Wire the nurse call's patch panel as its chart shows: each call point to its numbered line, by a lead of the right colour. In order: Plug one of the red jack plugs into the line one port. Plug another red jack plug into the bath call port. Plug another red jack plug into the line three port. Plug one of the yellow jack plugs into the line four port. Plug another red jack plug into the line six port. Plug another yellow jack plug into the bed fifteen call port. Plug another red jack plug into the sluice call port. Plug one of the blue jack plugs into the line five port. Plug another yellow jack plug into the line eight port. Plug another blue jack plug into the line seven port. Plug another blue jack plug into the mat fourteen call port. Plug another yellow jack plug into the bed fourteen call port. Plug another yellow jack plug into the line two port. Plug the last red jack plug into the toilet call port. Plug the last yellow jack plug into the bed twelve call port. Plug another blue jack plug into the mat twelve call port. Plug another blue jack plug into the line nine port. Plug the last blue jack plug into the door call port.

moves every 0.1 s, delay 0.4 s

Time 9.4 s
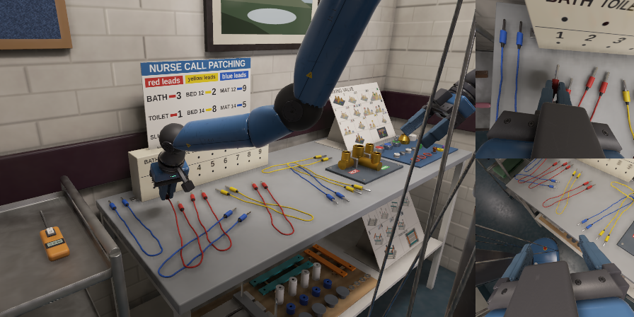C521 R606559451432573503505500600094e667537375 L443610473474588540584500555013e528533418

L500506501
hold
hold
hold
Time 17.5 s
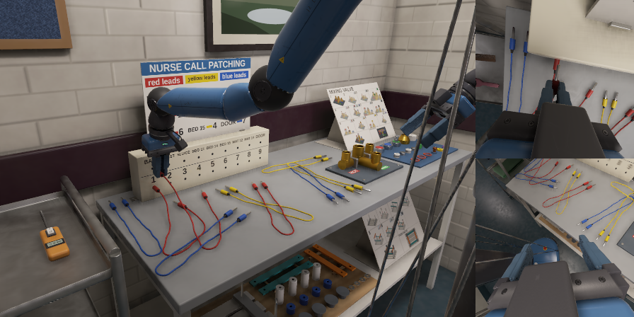C521 R606559451432573503505500600094e667537375 L439597480486597519579500562013e515526430

L496499506
L495499507
L494499508
L493500509
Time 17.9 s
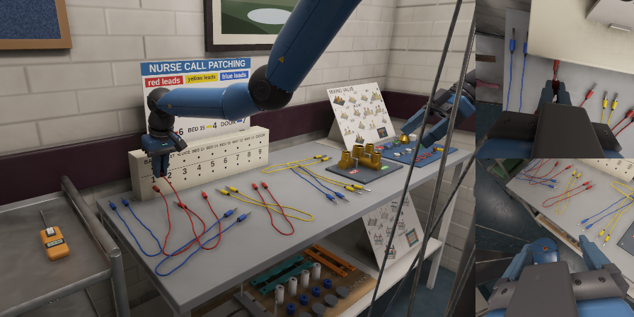C521 R606559451432573503505500600094e667537375 L438597481485597519579500562013e515525430

L492500510
L490500512
L490500513
L489500513
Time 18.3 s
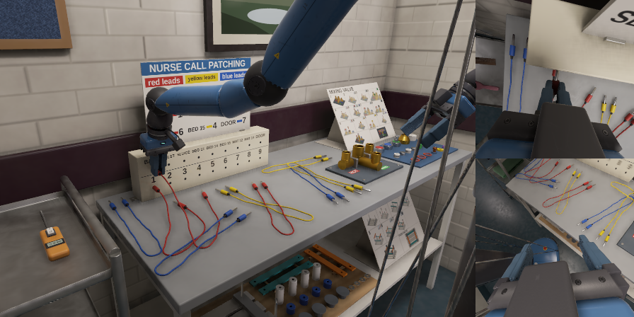C521 R606559451432573503505500600094e667537375 L436597483485597519579500562013e512523432

R498500502 L490500512
L493500509
hold
hold
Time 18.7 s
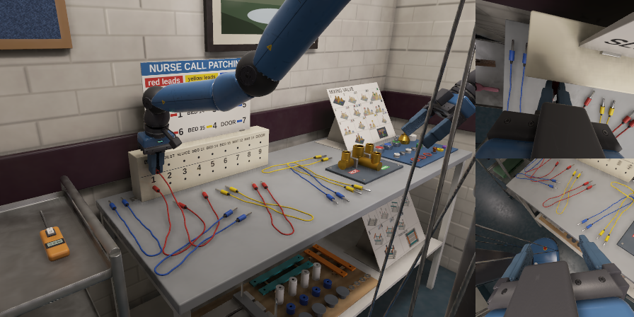C521 R606559450432573504505500600094e667537375 L433597486486597519579500562013e507518436

hold
L497500503
L500500499501500502514
L501500499
